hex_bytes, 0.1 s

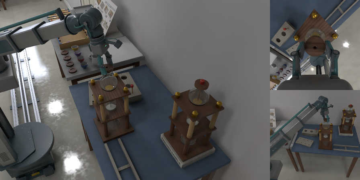R -130 601 825, 19 98 -7, -34 0 -94, 55. Camera 1011, 0 67 75, 100 1 0

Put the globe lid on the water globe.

7FA80580F8008008007A2
